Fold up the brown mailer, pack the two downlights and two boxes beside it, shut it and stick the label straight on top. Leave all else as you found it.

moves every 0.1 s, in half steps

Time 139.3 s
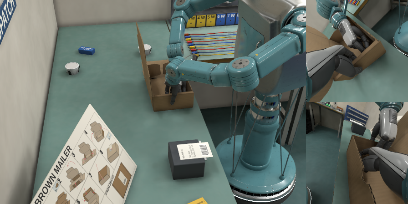C536 R527747599529593478464489407000t533578594i529607622m506541564e534679697 L513736578496598482520483403005t516460623i521441623m504439623e568665518

R502508499504498499500
R503508497
R503508497i500505498
Ri500506498 Lt501489496i499504499
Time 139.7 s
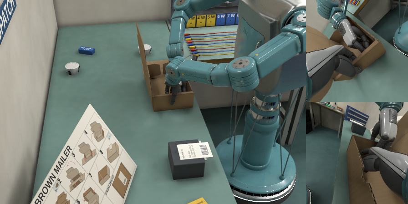C536 R527747599529593478464489407000t533578594i529608622m506541564e534679697 L513736578496598482520483403005t515460623i521441623m504439623e568665518

L502506500508502500500t500496499i500501500
L502500499514500501500t500501500i500499500m500499500
Ri500507497 Lt500501500m500498500
L500502500504500501500t501502500i500498500m500497500
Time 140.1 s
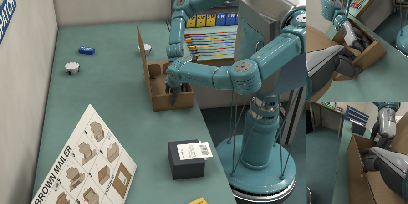C536 R527747599529593478464489407000t533578594i529609621m506541564e534679697 L513736578495599487520489403009t515463623i521440623m504437623e570666516

Lt501502500i500497500m500497500
Ri499506498 L500498500502500500500i500498500m500499500
L500492500508500502500i500501500m500501500
L498482500512500503500i500503500m500502500
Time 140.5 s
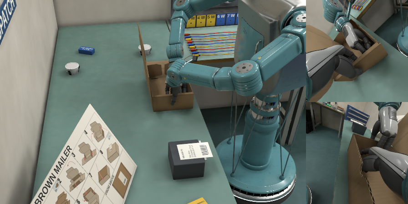C536 R527747598529593479465490407000t533578594i529613620m506541564e534679697 L513734578494599491520492402014t515466624i521438623m504436623e571667515

Ri499502499 L494462499514500501500t501498499m500502500
Ri499501500 L492444498514500501500
Ri499500500 L495442497516500502500t500497498
Ri500499501 L495452495516500500500t500496498
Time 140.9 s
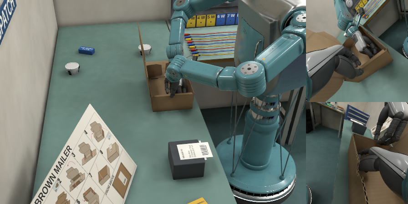C536 R527747598529593479465490407000t533578594i528614620m506541564e534679697 L512723578493600502520504402011t516465623i521440623m504438623e573665511

L497472495511500498500
Ri500498501 L499492496504500499500t500505501i500497501m500498501
Ri500496501 Lt499508502i500495502m500497502
Ri499495502 L500502500t499508502i500495502m500497502
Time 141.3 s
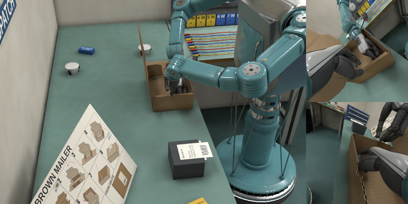C536 R527747598529593479465490407000t533578594i529614620m506541564e534679696 L512721578494600506520507402018t515469623i521437625m504435624e574665510

Lt500501501i500499501m500500501
Ri499495502 L498502500498502500500t500496501i500504501m500504501
L499502498i500505500
Ri499495502 L499502496498504500500t500495500i500506500m500505500
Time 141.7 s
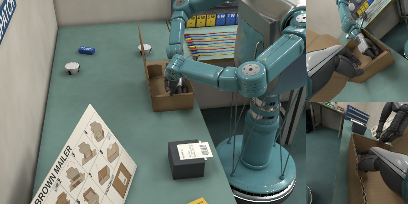C536 R527747598529593479465490407000t533578594i530612620m506541564e534679696 L512721577494600505518506402013t515467625i521440626m504439626e574665511

Ri499494502 L499502494t500495500i500507500m500506500
Ri498494502 L499500496498502500500t500495500i500506500m500506500
Ri498494502 L499500496498502500500t500496500i500507500m500505500
L499500496498504500500t500495500m500506500e496490501
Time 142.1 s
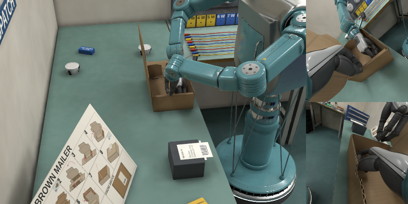C536 R527747598529593479465490407000t533578594i529611621m506541564e534679696 L511721576494600504516505401000t515462625i521447626m504445626e574665511

Ri498495502 L499502496498504500500t500495500
Lt500495499i500505498m500502499
Ri498495502 Lt501485494i499511495m500505497
Lt502481492i499513494m500506497
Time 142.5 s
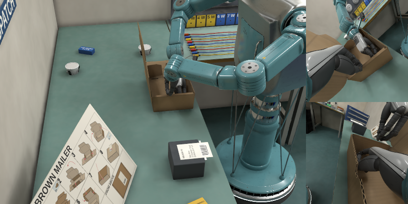C536 R527747598529593479465490407000t533578594i529610621m506541564e534679696 L511722576494600503515504401000t514457624i521450625m504450624e573664511

Ri498494502 Lt502487495i499509496m500504498
Lt501497499i499503499m500501500
L499506504t501499499i499502499m500499500
L498512508
L499516506i500502499
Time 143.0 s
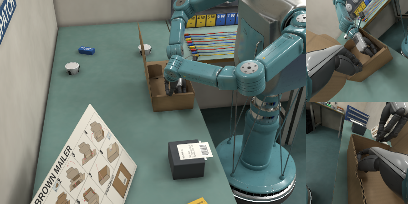C536 R527747598529593479465490407000t533578594i529610621m506541564e534679696 L511723577495600503515504401000t514458624i522450625m504450624e573664512

R501506502 L500516500t500498499i500504499m500501500
R501500494i498494502 L501516496498500500500
R503496488 L501516496
R503496488 L501520494
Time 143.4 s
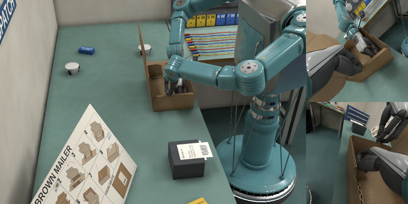C536 R527746597529593479465490407000t533578594i527607622m506541564e533679695 L511723577494600503515504401000t514460624i522452625m504450624e573665512

R504500493i499498501 L502524492
R503502495i501500500 L502530490
L502534490i500501500
Ri502501500 L503538488
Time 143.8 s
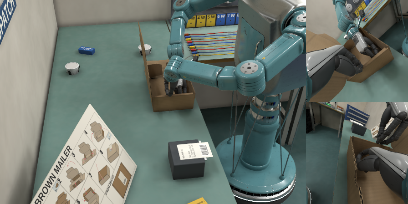C536 R527746596529594479464490407000t533578594i526604623m506541564e533679695 L511723577494600504515505401000t514461624i522453625m504451624e573665512

Ri503502499 L503542486
Ri503503499 L503542486
R501504496i503504499 Lt501496498i500499500
Ri504504499
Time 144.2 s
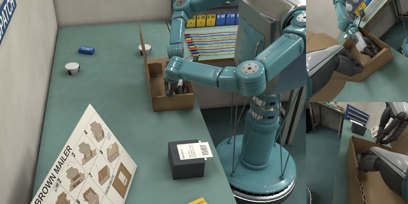C536 R527746596529594479464490407000t533578594i527605623m506541564e533679695 L511723577494600504515505401000t513462624i522455624m504452623e573666512

Ri504505498 Lt501496498
Lt502488496i500501499m500499501
Ri504507498 Lt503478492i499507496m500502499
Ri504507497 Lt503479493i499506497m500501500
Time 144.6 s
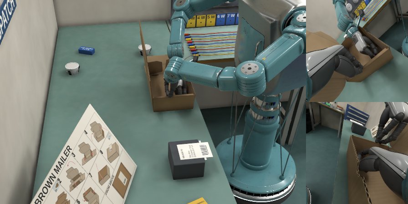C536 R527746596529594479464490407000t533578594i528605623m506541564e533679695 L511724576494600504515505401000t513462624i522458622m504455622e573666512

Ri504508497 Lt504479493
Ri503508497 Lt503477492
Ri503509497 Lt504477491i497507496
R495500503i503510496 L506522491t503483494i497504498m500497501
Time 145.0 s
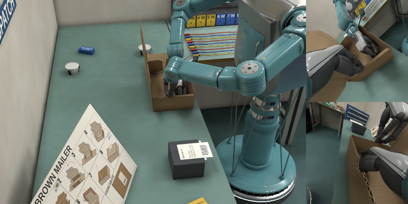C536 R527746596529594479464491407000t533578594i529606623m506541564e533679695 L510724576494600503516504401000t514461624i524456623m504454622e573665512

R483496521i503510496 L509498488t501501499i497491502m500489502
R469474536i502509496e493470529 L509468490t501520500i498472503m499469504
R460442546i500503498 L503438497t501528501i498467501m500474502
R462420555i498496502 L500442500i499475500
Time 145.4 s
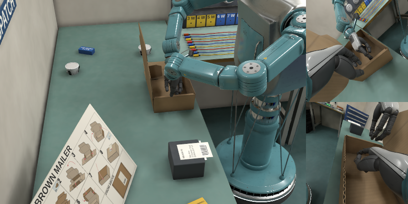C536 R521740603529594480465491407000t533578594i532616618m506541564e532674701 L512717574495600502515503401030t515476625i522432626m504429626e574662509

R471412563i497494503 L500472500i499487499m500491499
R481418572501504496500
R491426580500510490500 Lm500496500
R500444593500518482500
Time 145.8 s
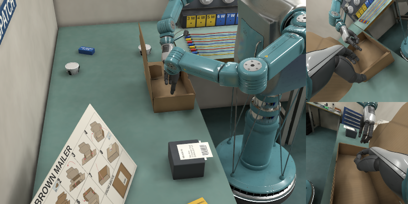C536 R517722618531593479461492408000t533578594i529611621m506541564e537664716 L511713574494600503515503401052t515487624i521419625m504420625e574661509

R506468604502524476500e555466581
R507486609503528472500e562470577
R507494609503530472500e566474569
R507496609501530471500e568476561
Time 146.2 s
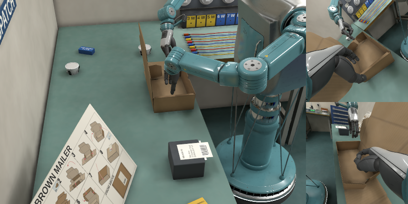C536 R519717641543586472443502418000t533578594i529610621m506541564e550657732 L512713574495600503515503401053t515487624i521419625m504419625e574661509

R507496609501530471500e567474553
R506496602502528474500
R504496594502526476500
R503498564502518484500 L500502500
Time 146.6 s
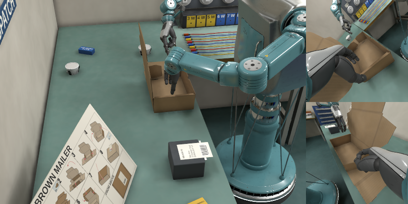C536 R521716662552577462428515432000t533578594i529610621m506541564e564652742 L512713574495600503515503401053t515487624i521419625m504419625e574660509

R501500529
R501500504500500498500
hold
hold
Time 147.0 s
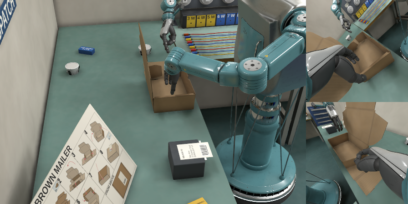C536 R521715666553575460426517434000t533578594i529610621m506541564e566651743 L512713574495600503515503401053t515487624i521419625m504419625e574660509

R486504525504490509500 L501496521500488500500t501506500i500495500m500494500
R468508564509476523500 L504492552499468498500t501511500i500489500m500489500e489478504
R454510590513468532500 L506492579499454496500t500516500i500485500m500484500
R450510599514462536500 L506494594501448494500t500517499i500486500m500483500
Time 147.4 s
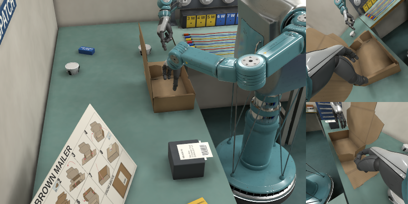C536 R515717678546584472435511425000t533578594i529610621m506541564e566651743 L512712584496600500534502406074t515497625i521408626m504408626e571657511

R450516599516460537500 L506516586501448494500t500515499i500486499m500485500
R451526593516462537500 L508544570499448494500
R458546574516462537500 L508570545501458496500
R466570549515460539500 L506590520500476498500
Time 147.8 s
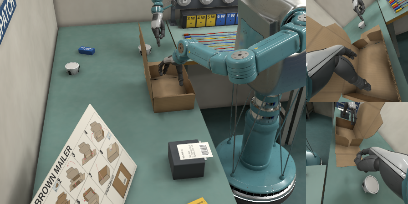C536 R504723698527596493456505410000t533578594i529610621m506541564e564652742 L514720599500600500565500424096t515511623i521394624m504394626e566659519

R476584525516462537500e479518487 L503598503e504552517
R484586508514464534500 L502592500e506546516
R489570502510474527500 L500572500e507538514
R498554500 L500550498e506528510
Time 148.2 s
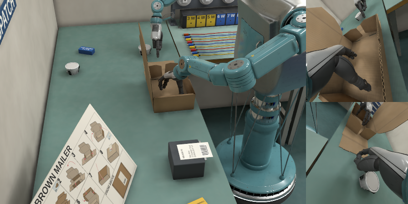C536 R500740702503600506478507403000t533578594i529610621m506541564e560656739 L515739599500600500568499426096t515512623i521394624m504394626e567669522

R500530500 L500530498e503516505
R500512498 L498518500
L500514500500498500500
L500518498
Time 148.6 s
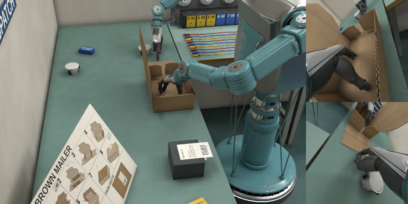C536 R500744702501600506479506402000t533578594i529610621m506541564e559658739 L514743599499600501568501427096t515512623i521394624m504395625e567671523

L500522498
L502526499
L503528497m500497501
Lm500496501
Ri501499500 Lm500495501
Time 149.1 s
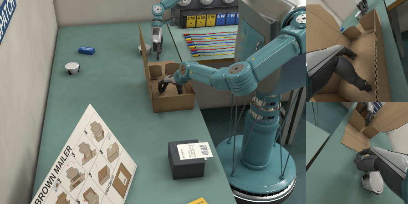C536 R500744702501600506479506402000t533578594i528610621m506541564e559658738 L514743600497600502568504427096t515514622i521394624m505397625e568672523

Lt500498501m500494501
Lt500497501m499493501
hold
Lm499492501
Lm499492500
Lt500497500m499491500
hold
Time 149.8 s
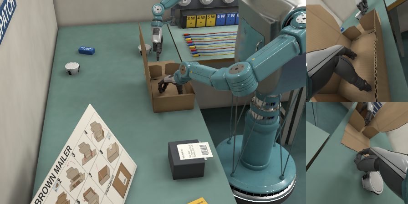C536 R500744702501600506479506402000t533578594i528610621m506541564e559658738 L514743600497600502568504427096t515513622i521394624m505396625e568672523

Lt500496501m499490500
Ri501500500 Lt500495501
R500504490 Lt501493502m499490500
R503504478 Lt501494501
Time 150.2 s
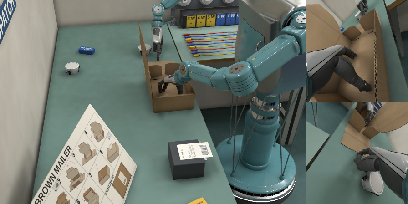C536 R500744700501600506479506402000t533578594i529610621m506541564e559658739 L514743599497600502568503427096t515513622i521394624m504391625e568672523

R504504474i501500500
R503504478 Lm499495500
R501500486 Lt500495501m499497500
R500498492
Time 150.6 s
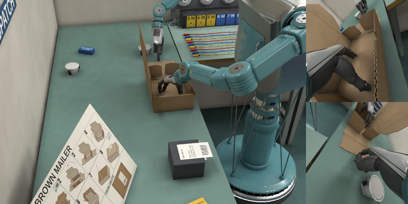C536 R500743697501600506478506403000t533578594i527605623m506541564e559658739 L514743599497600501568503427096t515512622i521394624m504391625e568672523

R499494494 Lm499498500
R499488496i503506498
R499486496i503507498 Lm499499500
R499490498i503508497
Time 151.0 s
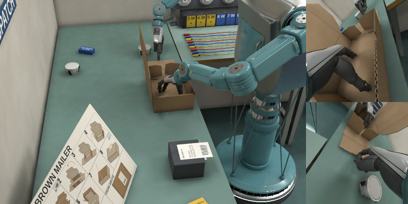C536 R501741697501600507478507403000t533578594i528605623m506541564e559657739 L514743600498600501568503427096t515513622i521394624m504391624e568672523

R499498504i503508497 Lm499500501
R497506512i503508497
R497514512i503508497 Lm499501501
R497518505 Lm499502502
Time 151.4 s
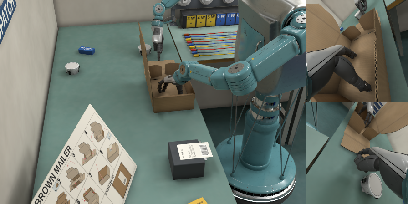C536 R500743699502600507479507403000t533578594i530612621m506541564e559657739 L514743600498600501568502427096t515513622i521394624m504391624e568672523

R497516497i500504498
R498508489 Lm499503502
R500504484i500503498
R500504482i500504498 Lm499503502
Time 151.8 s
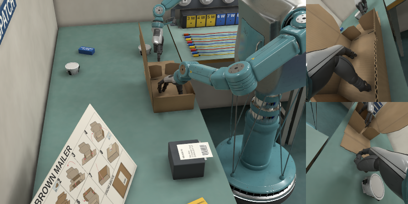C536 R501744698501600506479506403000t533578594i529608622m506541564e559658739 L514743600497600501568503427096t515513622i521394624m503391625e568672523

R500502484 Lm500504502
R501498488i501508497
R500492492 Lm500504502
R498486491i502511496 Lm500504502
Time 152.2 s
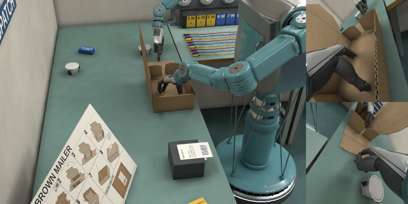C536 R501742697501600507479507403000t533578594i528605623m506541564e559658739 L514743600497600501568503427096t515513622i521394624m504392625e568672523

R498476489i502512496
R499468485i503513495 Lm500505502
R500460482
R499454477
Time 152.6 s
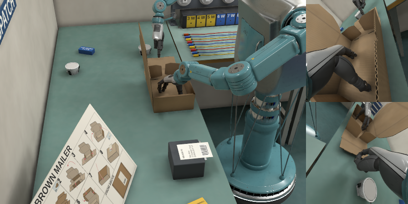C536 R501735696501600507479507403000t533578594i528605623m506541564e561655740 L514743600497600501568503427096t515513622i521394624m504392625e568672523

R500452473i503514494 Lm500506502
R501452469i503515494
R502452466i503514494
R503452464i501508497 Lm500507502
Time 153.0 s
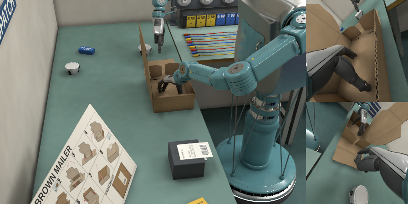C536 R502724689501600507479507402000t533578594i531619617m506541564e562652741 L514743600497600502568503427096t515513622i521394624m504392625e568672523

R503454464i499494503
R503458460i498491504
R504468450i499494503 Lm500508503
R506476440i499496501
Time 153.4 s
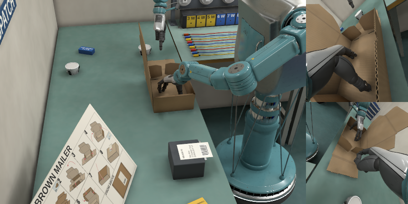C536 R503716679502600507479507402000t533578594i529612621m506541564e561651741 L514743600497600502568503427096t515513622i521394624m504392625e568672523

R508482434e477498486
R506484432 Lm500508502
R506490432
R508496434
